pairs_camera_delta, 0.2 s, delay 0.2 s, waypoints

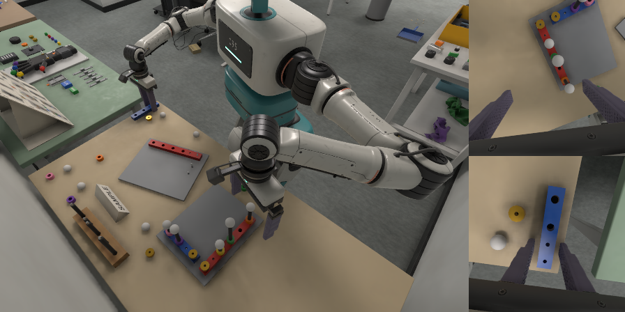R -386 -230 1209, 0 63 77, -75 -51 42, 45. L 42 133 636, 0 63 77, -52 -66 54, 128. Base. Camera 804, 0 -63 -77

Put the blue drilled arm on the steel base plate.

R: position x=+0 y=+0 z=+0 rotation rx=+0.0 ry=-0.7 rz=-0.5 grip=-45 | L: position x=+0 y=-1 z=+0 | base forward=+0 left=+0 turn_left=+0.0
